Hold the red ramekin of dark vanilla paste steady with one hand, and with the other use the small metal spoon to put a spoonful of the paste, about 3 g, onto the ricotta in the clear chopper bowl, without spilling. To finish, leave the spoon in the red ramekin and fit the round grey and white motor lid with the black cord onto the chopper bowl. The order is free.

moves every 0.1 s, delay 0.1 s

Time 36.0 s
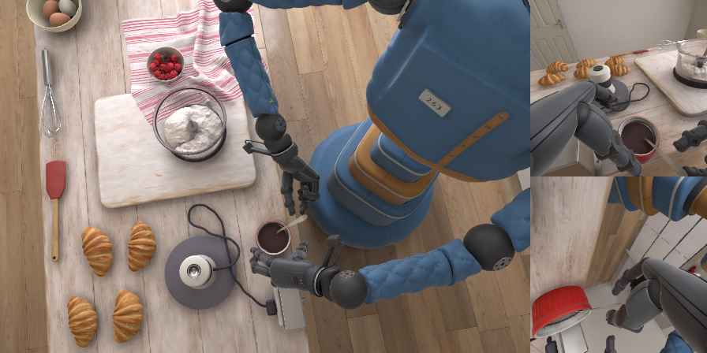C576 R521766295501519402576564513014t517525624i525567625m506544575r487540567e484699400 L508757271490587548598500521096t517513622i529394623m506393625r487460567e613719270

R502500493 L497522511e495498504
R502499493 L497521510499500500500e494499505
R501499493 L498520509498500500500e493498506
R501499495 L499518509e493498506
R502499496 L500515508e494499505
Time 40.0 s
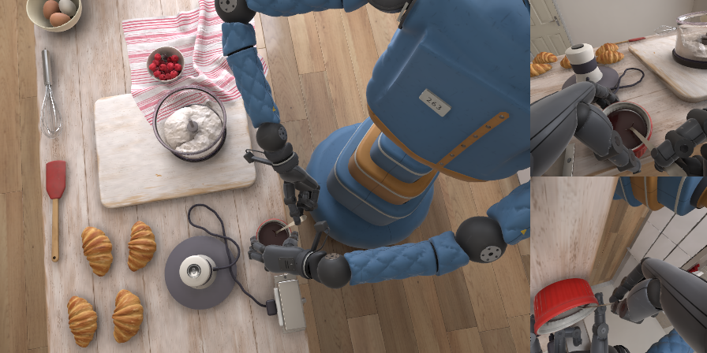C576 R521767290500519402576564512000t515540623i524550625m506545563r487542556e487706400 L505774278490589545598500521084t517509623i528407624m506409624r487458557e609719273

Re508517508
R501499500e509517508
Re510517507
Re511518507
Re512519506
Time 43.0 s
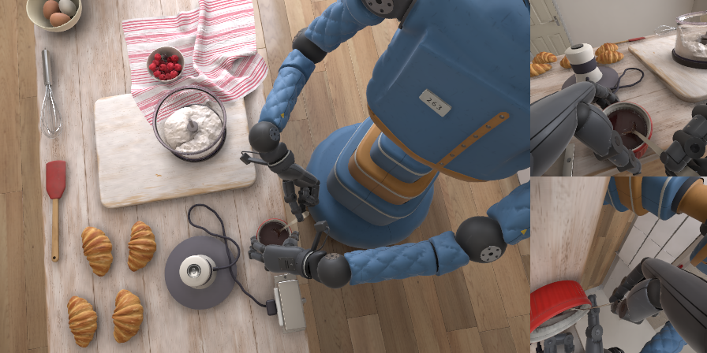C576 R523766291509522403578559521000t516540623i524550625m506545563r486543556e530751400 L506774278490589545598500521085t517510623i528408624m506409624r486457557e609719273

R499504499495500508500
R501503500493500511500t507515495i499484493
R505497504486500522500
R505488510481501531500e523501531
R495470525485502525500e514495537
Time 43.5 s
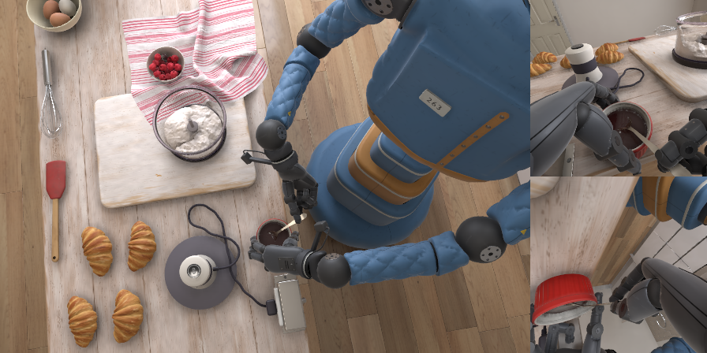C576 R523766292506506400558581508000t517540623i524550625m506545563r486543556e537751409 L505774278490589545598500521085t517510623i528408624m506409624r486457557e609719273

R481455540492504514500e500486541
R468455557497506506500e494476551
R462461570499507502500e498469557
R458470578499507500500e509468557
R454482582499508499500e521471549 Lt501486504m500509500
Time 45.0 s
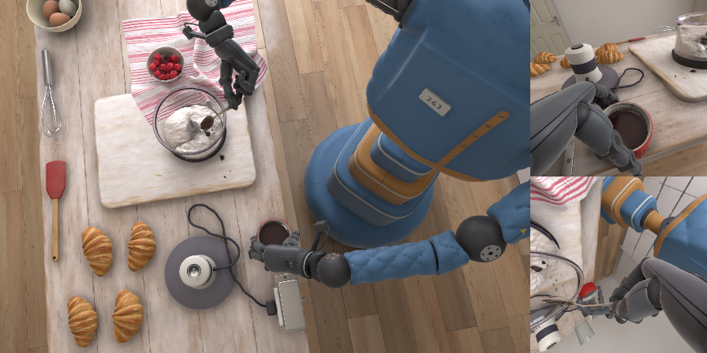C576 R482731351494530405590542508000t517540623i524550625m506545563r486543556e514712445 L505774278490589545598500521086t517512622i528408624m506410625r486457557e609719273

R495496498504500489500
R498498499502500494500 Lt499485504i500511501m500508500
hold
R500499500501500499500
R501498500501500499500
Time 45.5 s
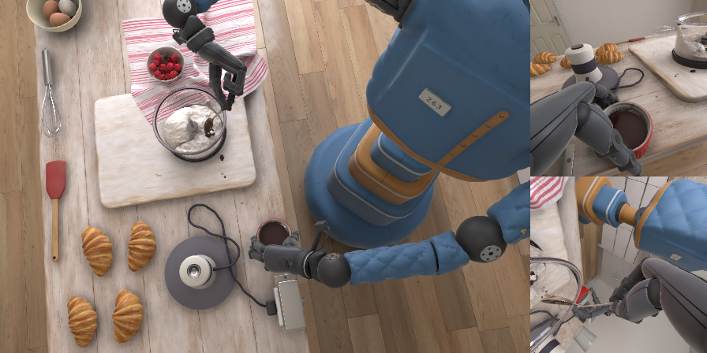C576 R479731350500537407596526510000t517540623i524550625m506545563r486543556e509709443 L506774278490589545598500521088t517513622i528408625m506409625r486457557e609719273

R501498499500500498500
R500498499500500498500
R500498500501500499500
R500499500501500499500
R500499500501500498500
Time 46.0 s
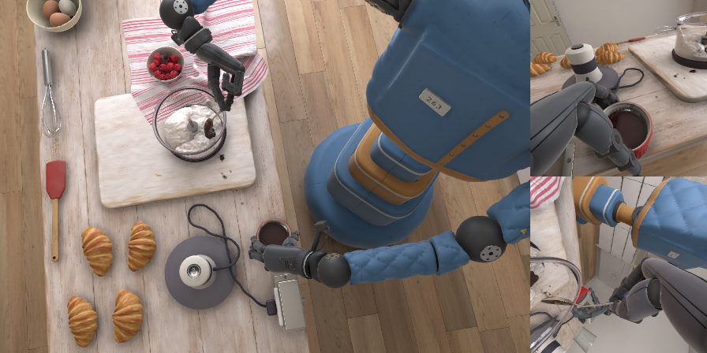C576 R478731350501538408597522510000t517540623i524550625m506545563r486543556e508708442 L506774278490589545598500521087t517512622i528408625m506409625r486457557e609719273

R500498500500500498500
R501498500500500498500t505516494i499485493
R501499500501500498500
R500498500
R500498500500500499500
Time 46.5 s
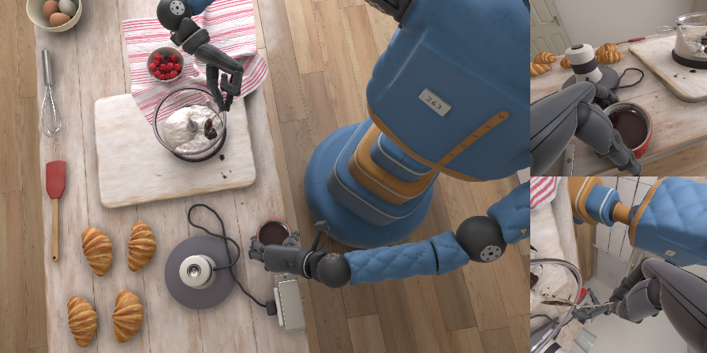C576 R478731350503539408598519511000t516540623i524550625m506545563r486543556e507707441 L506774278490589545598500521087t517512622i528407625m506409625r486457557e609719273

hold
hold
hold
hold
hold
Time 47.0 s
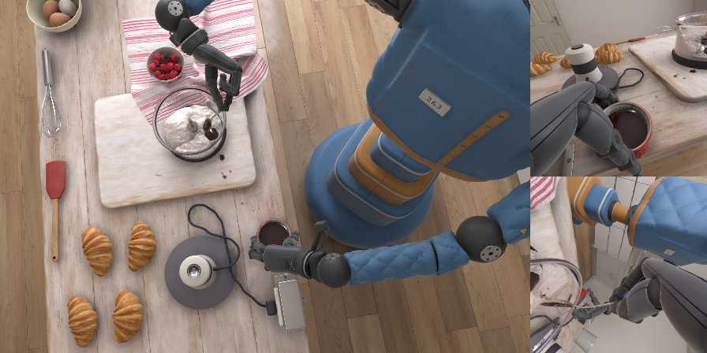C576 R477731350503539408598518511000t516540623i524550625m506545563r486543556e507707441 L506774278490589545598500521087t517512622i528407625m506409625r486457557e609719273

R506498502498500508500
R512497504495500516500
R517496506491500524500
R521495503489500528500
R528497488490498526500
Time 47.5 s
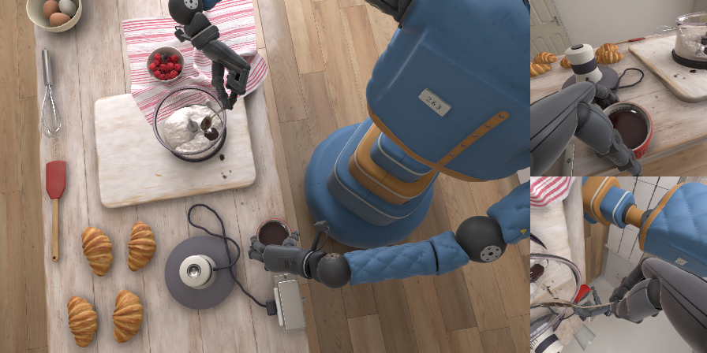C576 R483729351492527404587549506000t516540623i524550625m506545563r486543556e519715447 L506774278490589545598500521087t517512622i528408625m506409625r486457557e609719273

R533500471492496521500
R535503457495495514500
R536504450496494508500e480497487
R535504448497493505500e469492481
R534505449498494505500e465492475
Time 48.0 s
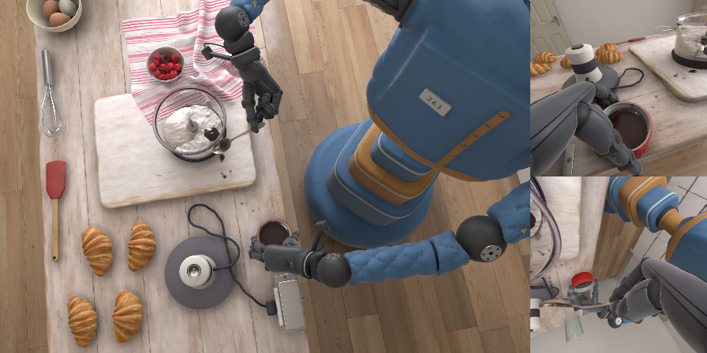C576 R500730331495515401572569507000t516540623i524550625m506545563r486543556e515718442 L506774278490589545598500521087t517512622i528408625m506409625r486457557e609719273

R532512453499494503500e469498470
R528520458500495501500e481515464
R525528460501495499500e492529458
R525535459502494497500e500535455
R523538462503495497500e506533456
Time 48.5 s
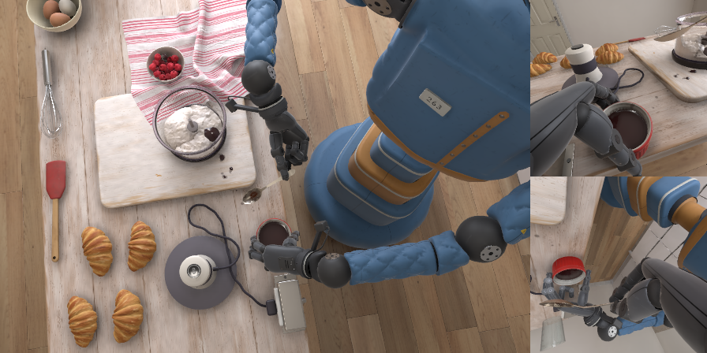C576 R516741307505513401568572513000t516540623i524550625m506545563r486543556e507727422 L506774278490589545598500521087t517512622i528408625m506409625r486457557e609719273

R519538467503496497500
R512536476503497497500
R504532486502499498500 L502499501
R500526493502500499500
R500520496
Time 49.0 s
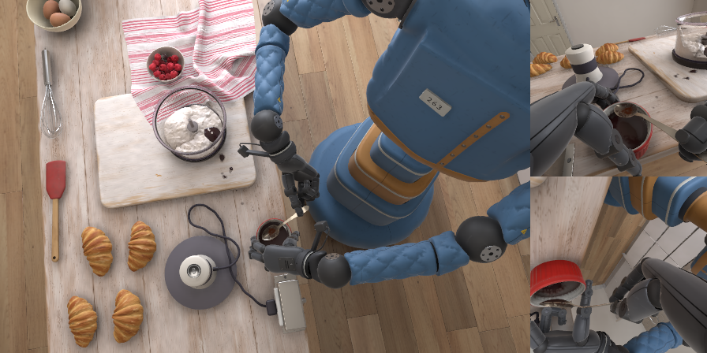C576 R522760293511516402571568519000t516540623i524550625m506545563r486543556e512738409 L506774278490589545598500521087t517512622i528408625m506409625r486457557e609719273

R500515497
R500512498
R500507499
hold
R501500500
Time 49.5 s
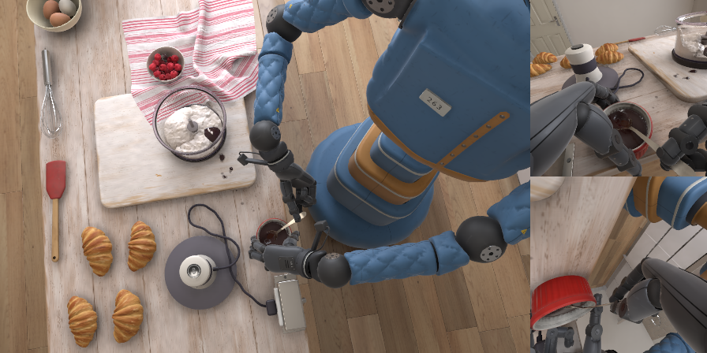C576 R521767292511517402571568520000t516540623i524550625m506545563r486543556e513739408 L506774278490589545598500521087t517512622i528408625m506409625r486457557e609719273

R501499500
hold
hold
hold
R501498500
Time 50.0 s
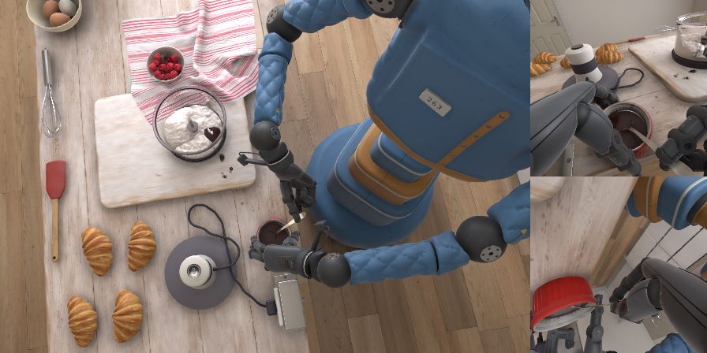C576 R521767292511517402571568520000t516540623i524550625m506545563r486543556e513739408 L506774278490589545598500521087t517512622i528408625m506409625r486457557e609719273

hold
hold
hold
hold
hold
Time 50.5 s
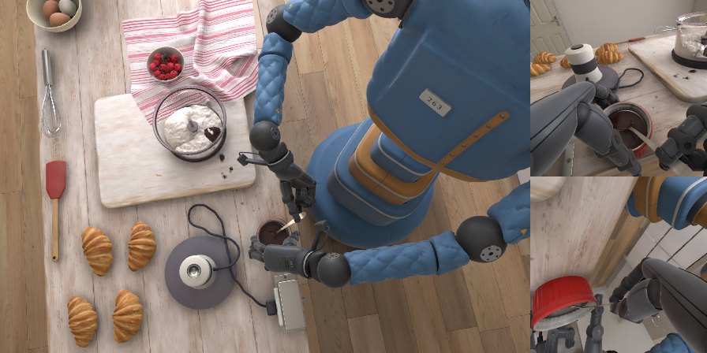C576 R521767292511517402571568520000t516540623i524550625m506545563r486543556e513739408 L506774278490589545598500521087t517512622i528408625m506409625r486457557e609719273

R501498500499500500500t503510497i499491497 Lt501491503i500507501m499505500
Rt501502500i500498500 Lt500498500i500501500m500501500
Rt500499500i500501500 Lt500501500i500499500m500499500
Rt500498500i500501500 L502499500t500501500i500498500m500498500
Rt500498499i500504500 Lt500502499i500497500m500497500
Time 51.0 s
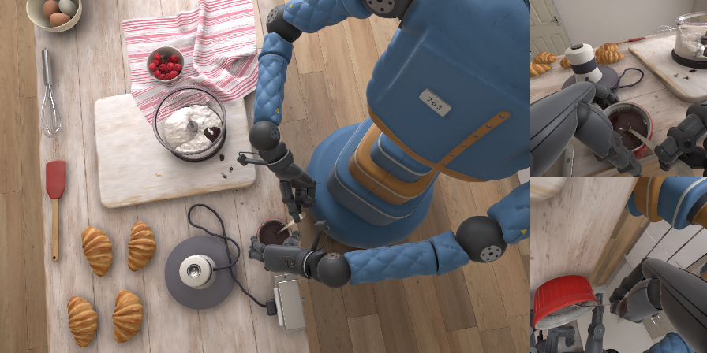C576 R521767292511516402571568519000t515538624i524550625m506545563r486543556e513739408 L506774278490589545598500521089t517513622i528407625m506408625r486457557e609719273

Rt501499499i501508501 Lt500502499i500497500m500497500
Rt501494500i501513500m500499503r500499503 Lt500501500i501490499m500489500r500501503
Rt502486500i502520499m500498507r500498506 Li501490498m500487499r500501505
Rt501489500i502517499m500498508r500497507 Lt500498501i501492499r500501505
Rt501494500i501508499m500499507r500498506 Lr500501505
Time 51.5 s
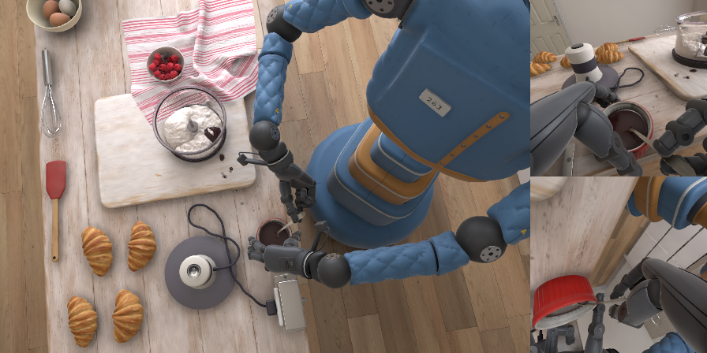C576 R521767291511516402571568519009t517528623i525563625m506543567r487541560e513739408 L506774278490589545598500521096t517515621i529396624m506396625r487458560e609719273

Rm500501505r500499504 Lm500498500r500501505
Ri500498500m500501504r500500503 Lt500498501r500501504
hold
Lt501498501
hold
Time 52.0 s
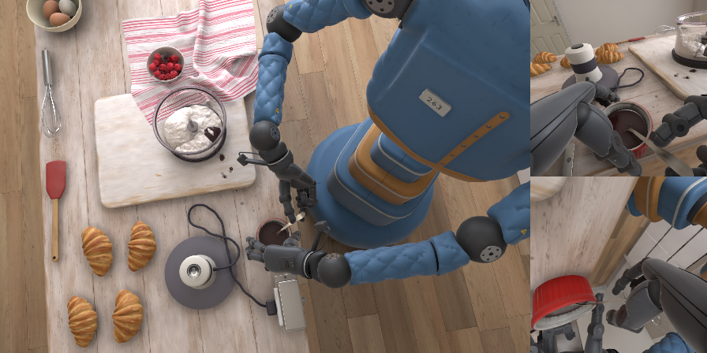C576 R521767292511516402571568519014t517525623i525568625m506543575r487540566e513739408 L506774278490589545598500521096t517513622i529394623m506393625r487459566e609719273

hold
Lt500498501
hold
R501498505 L502494499
R500497516 L503483495e502490488
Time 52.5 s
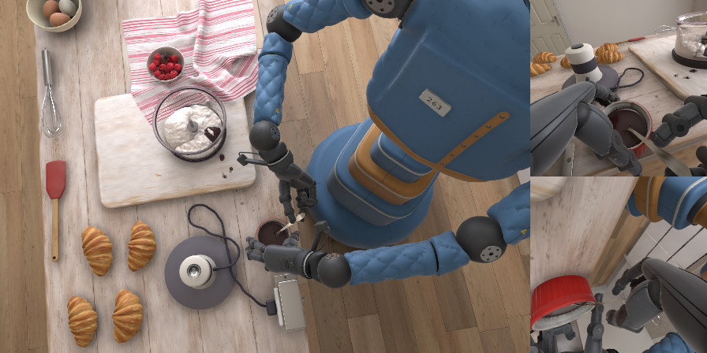C576 R521767292511516402571568519014t517525623i525568625m506544575r487540566e513739409 L506773278490589545598500521096t517512622i529394623m506393625r487459566e610719273

R499489525 L504470489t500501500e504481478
R499473528 L505458485e506472473
R499463522500498504500 L506451482e506470474
R499466509501492514500 L507447481
R498477495501486522500 L510448480501499500500
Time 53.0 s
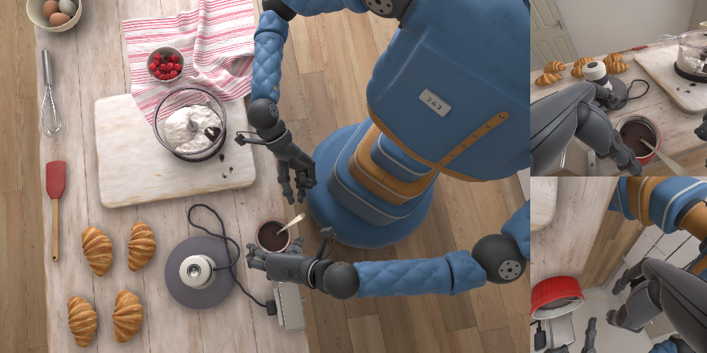C576 R520756303513517402567571521014t517525623i525568625m506544575r487540566e507730419 L507754270490589545598500522096t517513622i529394623m506393625r487459566e614705260

R496488485501483527500 L517450477501496500500
R494495481502482530500 L527458475502493501500
R490497480502483531500 L540469475503489502500
R486497481503484531500 L549480476504485502500
R482496483504485531500 L553485477505484502500
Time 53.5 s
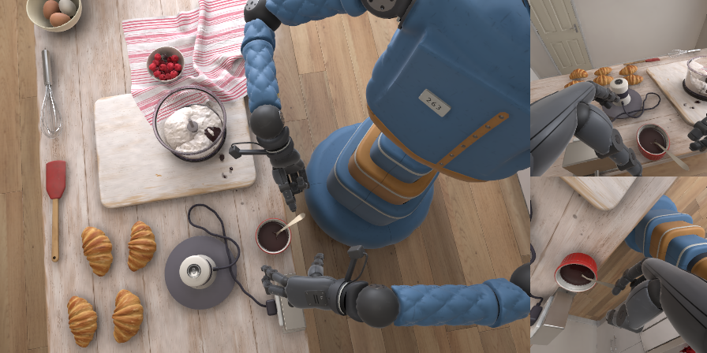C576 R516752295530532410512592537014t517525623i525568625m506544575r487540566e498726401 L521733257482587546594501535096t517513622i529394623m506393625r487459566e634700245

R478494484504485532500 L553488477505483503500
R474493484505486532500 L552489477505483503500
R470491485506488532500 L552489478505484502500
R467488486506489533500 L550489479504485502500
R464485488507490533500 L544491481504486502500
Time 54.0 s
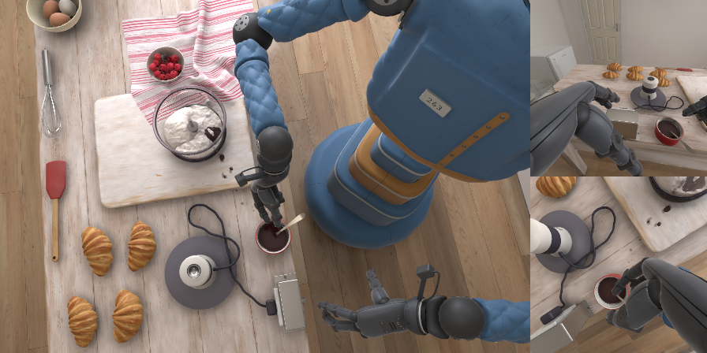C576 R501750286525558422449576540014t517525623i525568625m506544575r487540566e493719386 L548726244463582544578502563096t517513622i529394623m506393625r487459566e666702240

R462481489507492533500 L534492486503489501500
R460478490507494534500 L522494491502493500500
R459474491507495534500 L510497497501497500500
R461475491507496532500e493481484
R465487487506498527500e494479483 L500499501e499497499
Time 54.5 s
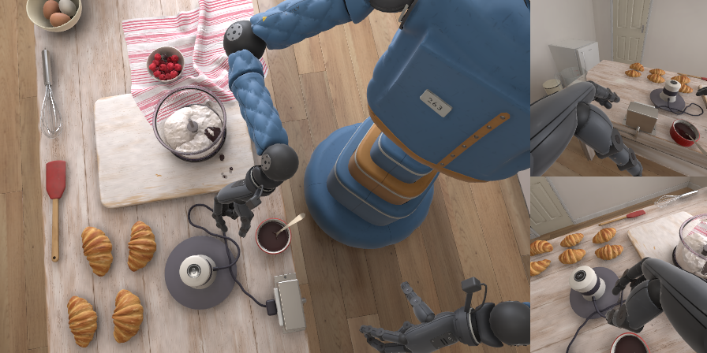C576 R478739280493574433410524537014t517525623i525568625m506544575r487540566e488709377 L561724238455579541568500574096t517513622i529394623m506393625r487459566e677701241

R472502485504499520500e496481482
R483514485502499510500e499489484
R493517489e502497487
R499510495e502499492
hold
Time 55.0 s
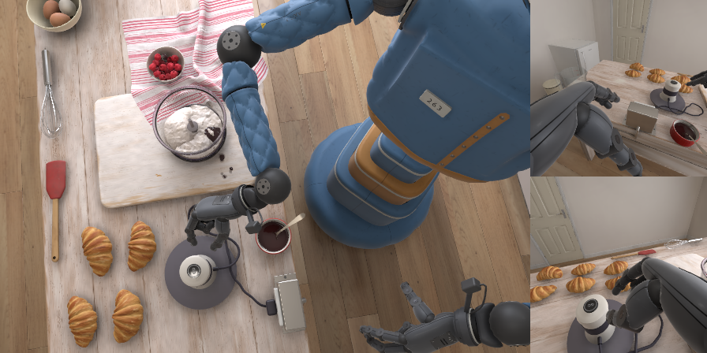C576 R467743273476574437406500535014t517525623i525568625m506544575r487540566e488704370 L561724238455579541568500574096t517513622i529394623m506393625r487459566e677700240

hold
hold
hold
hold
L500499501
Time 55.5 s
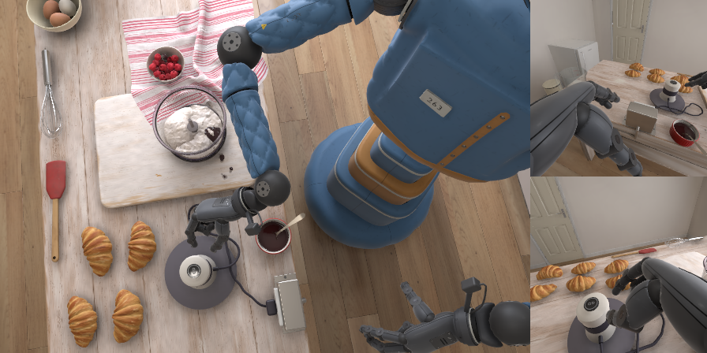C576 R467743273476574437406500535014t517525623i525568625m506544575r487540566e488704370 L561724238455579541568500574096t517513622i529394623m506393625r487459566e677700240

hold
R500499502
hold
R501499501
hold
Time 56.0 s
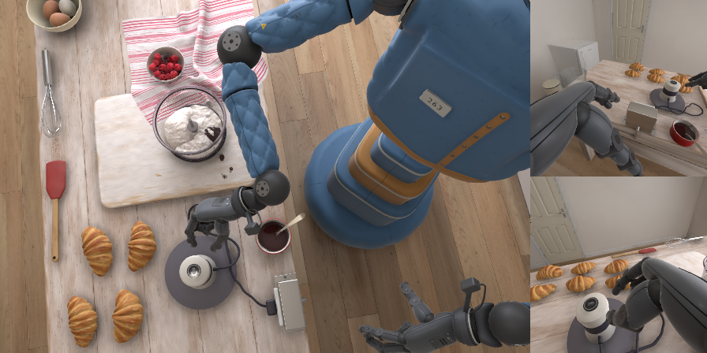C576 R467743273476574437406500535014t517525623i525568625m506544575r487540566e488704371 L561724238455579541568500574096t517513622i529394623m506393625r487459566e677700240

hold
hold
hold
hold
hold
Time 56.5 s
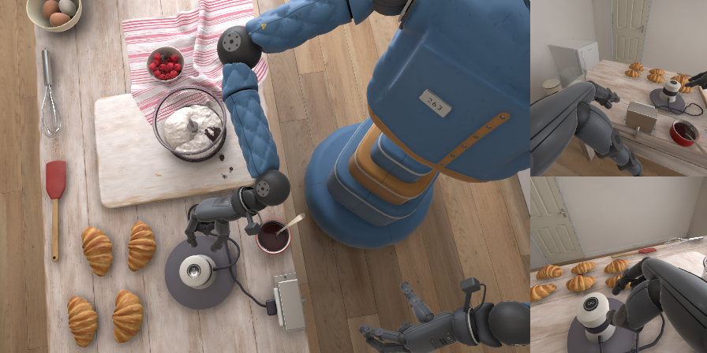C576 R467743273476574437406500535014t517525623i525568625m506544575r487540566e488704371 L561724238455579541568500574096t517513622i529394623m506393625r487459566e677700240

hold
hold
hold
hold
hold
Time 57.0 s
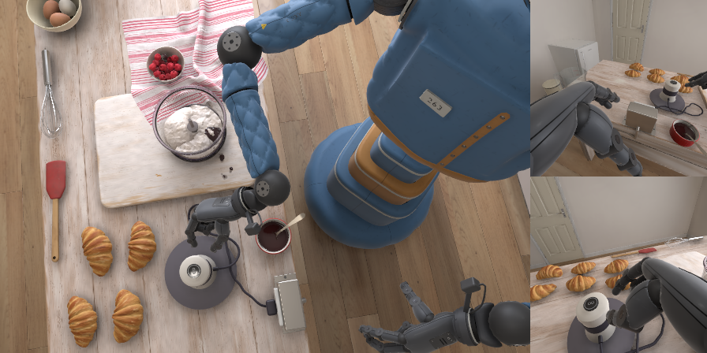C576 R467743273476574437406500535014t517525623i525568625m506544575r487540566e488704371 L561724238455579541568500574096t517513622i529394623m506393625r487459566e677700240

hold
hold
Ri500502501m500500501
Rt499491502i501511503m500501512
Rt499478502i502525502m500510532
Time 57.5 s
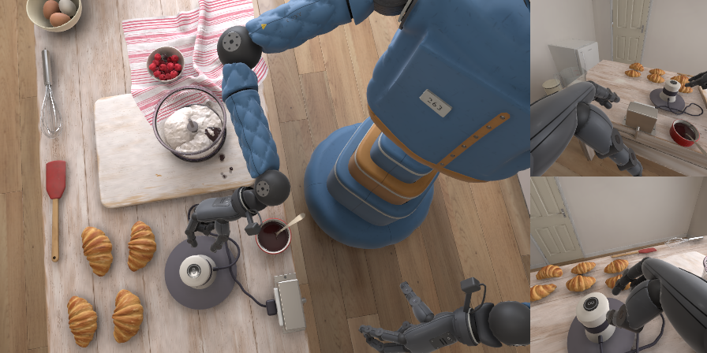C576 R467743273476574437406500535015t517525624i525569625m506543575r487540566e488704371 L561724238455579541568500574096t517513622i529394623m506393625r487459566e677700240

Rt500469500i503529499m500539546
Rt501471497i503527496m500560537
Rt501481496m500546519
Rm500528502
Rm500512499
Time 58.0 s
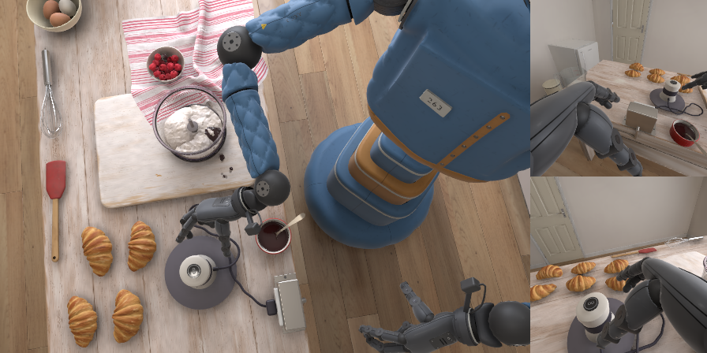C576 R467743273476574437406500535095t517489623i529605624m506597626r487540566e488704371 L561724238455579541568500574096t517513622i529394623m506393625r487459566e677700240

Rm500508499
R500500500t500507502i500497501m500497500
R499504497i500496501m500495500
R497510492i500496501e503501490
R495515488i500497501m500501500e504500485
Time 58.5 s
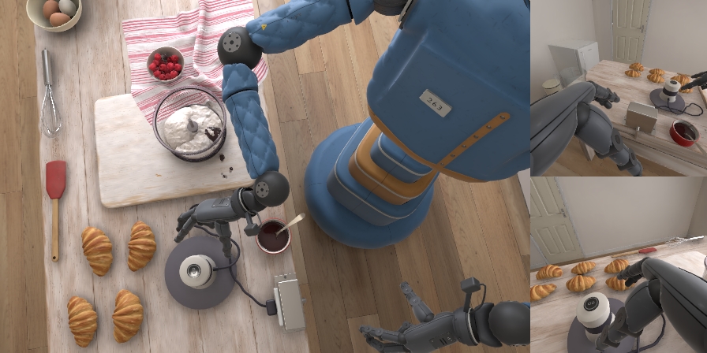C576 R466746271476574437407500535091t517494624i529602625m506601625r487540566e488704369 L561724238455579541568500574096t517513622i529394623m506393625r487459566e677700240

R495517486t500505501i500498501m500498500e506502482
R494518486t499500500i500498500m500500499e507503482
R494519486500500500500t500504501i500498500m500497500e508503481
R494518486t500508501i500496500m500496500r500500497e509504480
R495516487t500498499i500501499m500499500r500500499e509503481
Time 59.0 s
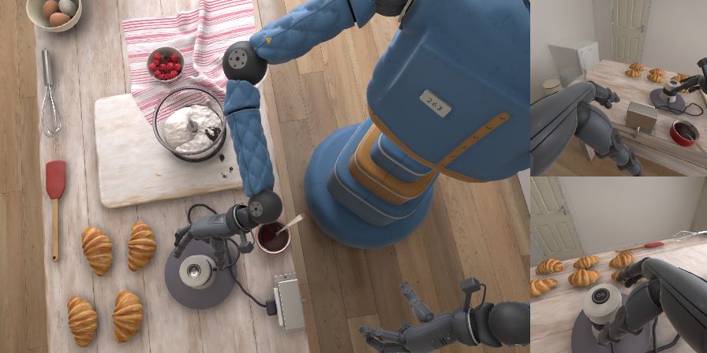C576 R463756264476574437406500535086t517497624i528599625m506600624r487540566e492706360 L561724238455579541568500574096t517513622i529394623m506393625r487459566e677700240

R496513489t500496499i500501500r500500501e509504484
R498508493
R500503497
hold
hold
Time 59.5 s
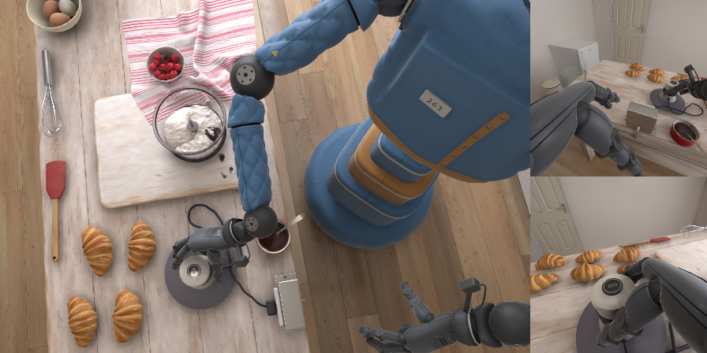C576 R461761259476574437406500535088t517494624i528599625m506599624r487540567e494707356 L561724238455579541568500574096t517513622i529394623m506393625r487459566e677700240

Rt500501500i500501500m500498501
Rt500505500i500497500m500494501
hold
Rm500496500
Rt500503499i500498499m500496499
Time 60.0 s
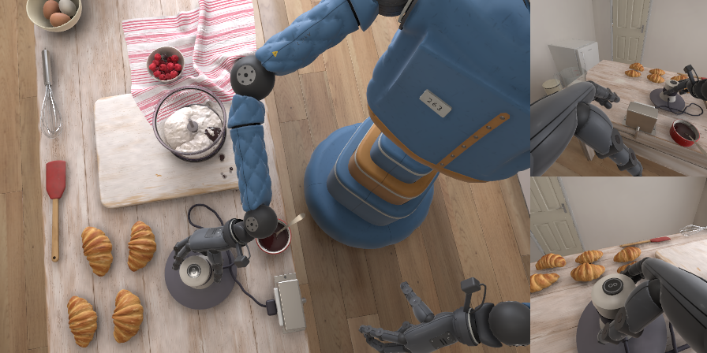C576 R461761259476574437406500535080t517499624i528596625m506594625r487540567e494707356 L561724238455579541568500574096t517513622i529394623m506393625r487459566e677700240

Rt500504500i500497500m500496500
Rt500504500i500497500m500495500
Rt500506500i500496500m500495500
Rm500500499
R501499501t500504500i500497500m500501500
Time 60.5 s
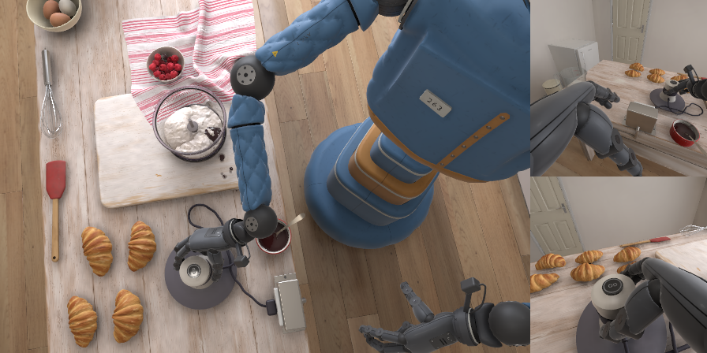C576 R461761259476574437407500536069t517505624i528592625m506589625r487540567e494707356 L561724238455579541568500574096t517513622i529394623m506393625r487459566e677700240

Rt500505500i500496500
Rt499500500
Rt500501500i500501500m500499500
Rt500514499i500495500m500493499r500500498
Rt502528497i499488500m500486498r500500497
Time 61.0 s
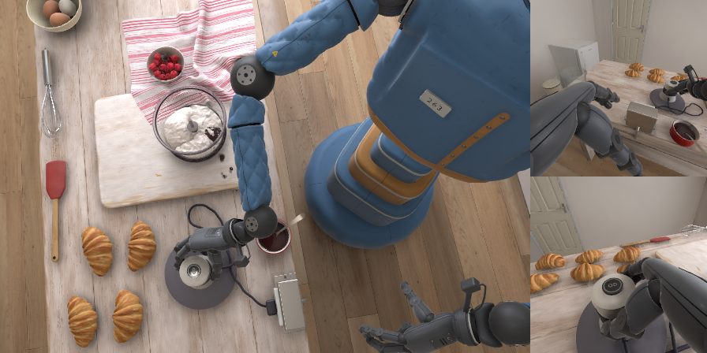C576 R461761259476574437407500535067t517507624i527590625m506590625r487540567e494707356 L561724238455579541568500574096t517513622i529394623m506393625r487459566e677700240

Rt502535494i499483500m500483498
Rm500483498r500500497
Rt503535493i499481499m500481497r500500497
hold
Rr500500497
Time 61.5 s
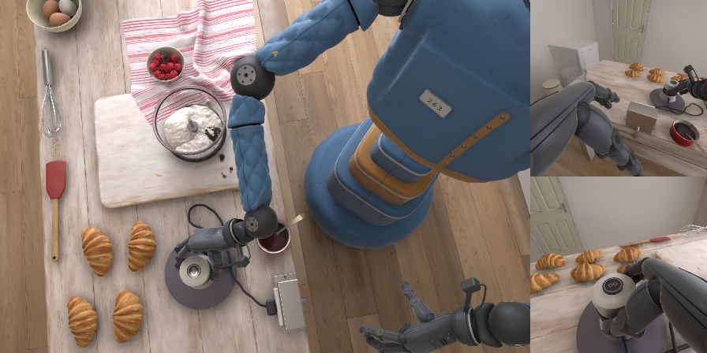C576 R461761259476574437406500535062t517510624i527588625m506588624r487540562e495707356 L561724238455579541568500574096t517513622i529394623m506393625r487459566e677700240

hold
hold
R500489501r500501497e498492497
R500476501e493478497
R500459503499501501500e488466499
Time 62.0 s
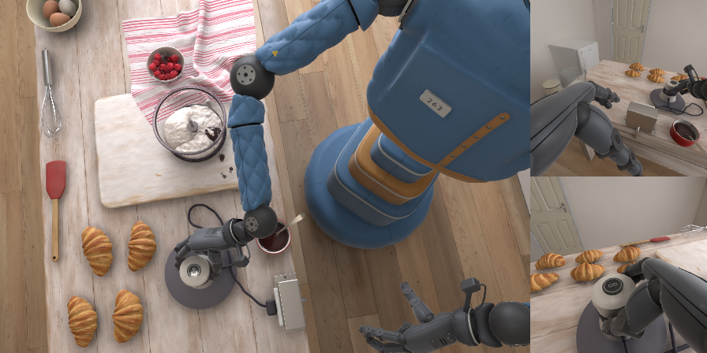C576 R461760259476575438407500536062t515510624i527588625m506588625r487541558e493703355 L560724238455579541568500574096t517513622i529394623m506393625r487459566e677700240

R501447508500502500500
R501442513500503500500r500501499
R501441514500504500500
R500444519500505500500
R500447524500506500500t506535493r500501500
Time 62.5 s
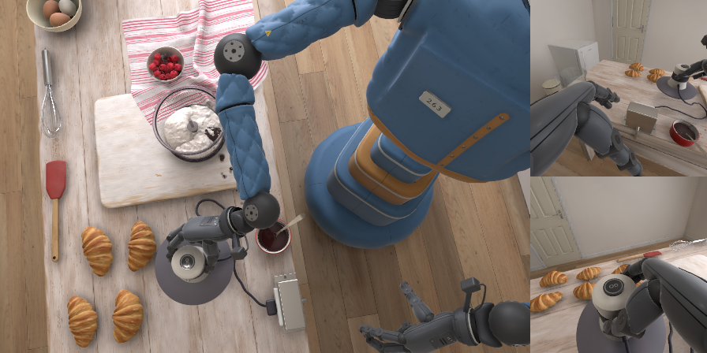C576 R461733265473574439409500541062t515510624i527588625m506588625r487542556e486687361 L561724238455579541568500574096t517513622i529394623m506393625r487459566e677700240

R499458535500507500500
R499470545500509500500
R498482552500510500500
R498490554500510501500
R498496555500510501500
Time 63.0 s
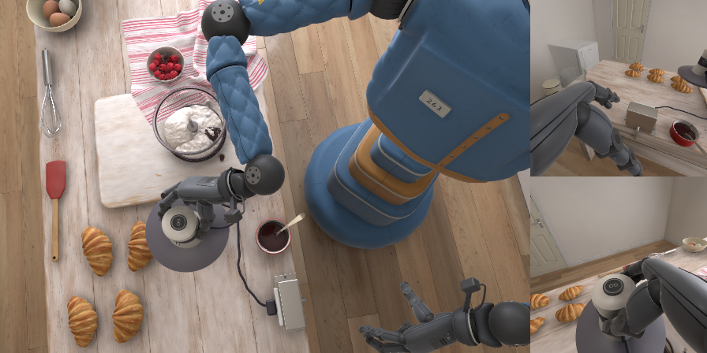C576 R459717287464574444416500554062t516510624i527588625m506588625r486543557e482682377 L561724238455579541568500574096t517513622i529394623m506393625r487459566e677700240

R499497556500510500500
R499496556500510500500
R498496556500511500500
R498497555500511500500
R498498555500510500500
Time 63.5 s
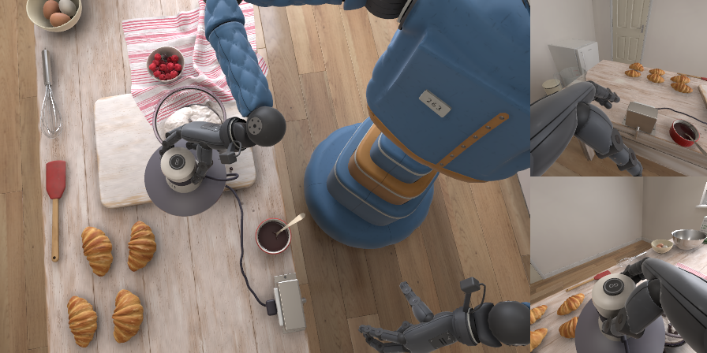C576 R457717319453574452429500571062t517510624i527588625m506588625r486543557e481682399 L560724238455579541568500574096t517513622i529394623m506393625r487459566e677700240

R498497555500510501500
R499497555501510501500
R499500549501509500500
R500504540500508500500
R501510525500505500500
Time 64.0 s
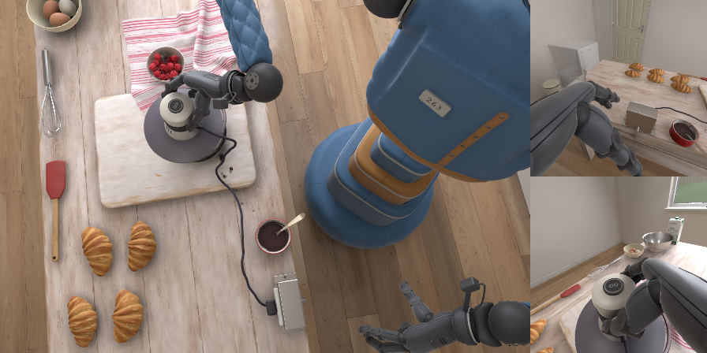C576 R455719347445574461443501582062t517510624i527588625m506588625r486543557e486680420 L560724239455579541568500574096t517513622i529394623m506393625r487459566e677700240

R501515510
R501511502
R502504500
hold
hold
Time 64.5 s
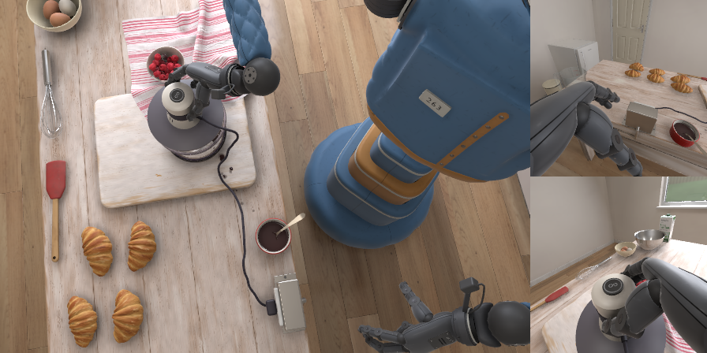C576 R455725349445574462444500583062t517510624i527588625m506588625r486543557e487681421 L560724238455579541568500574096t517513622i529394623m506393625r487459566e676700240

hold
R502496501
hold
R503495501
hold
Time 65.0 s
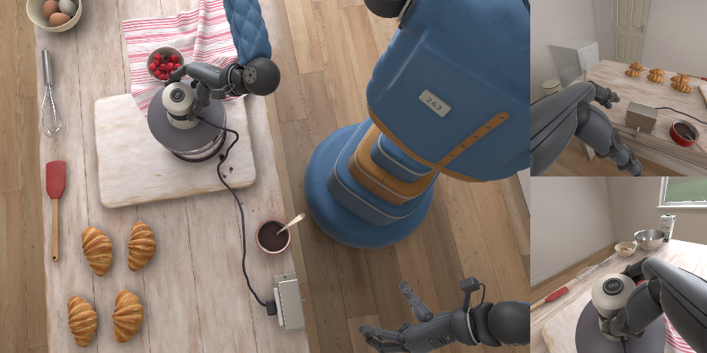C576 R455724349445574462444500583062t517510624i527588625m506588625r486543557e487681421 L560724239455579541568500574096t517513622i529394623m506393625r487459566e677700240

hold
R502497500
hold
hold
R502499501501500500500
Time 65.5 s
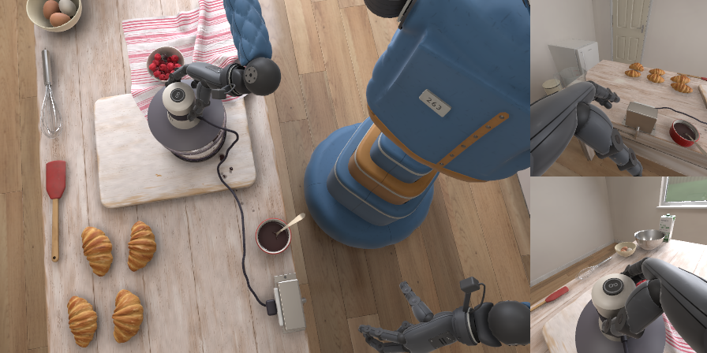C576 R455724349445574462444500583062t517510624i527588625m506588625r486543557e487681421 L560724238455579541568500574096t517513622i529394623m506393625r487459566e677700240

R502501501
R502502500501500500500
R501502500
R501502500501500499500
R502502500
